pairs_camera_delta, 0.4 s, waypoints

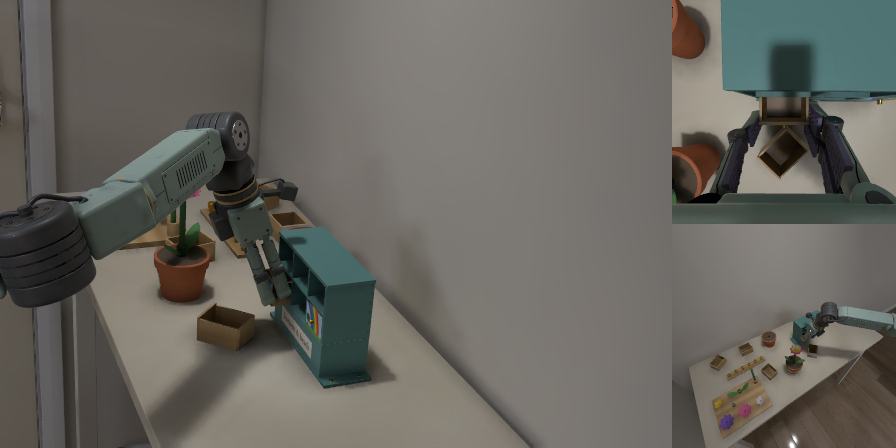R -104 85 1464, 24 83 50, 40 39 -83, 53. Base. Camera 746, 8 -92 -39

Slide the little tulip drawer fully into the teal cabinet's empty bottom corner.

position x=-1 y=+0 z=+0 rotation rx=-0.2 ry=-0.1 rz=+0.3 grip=+11
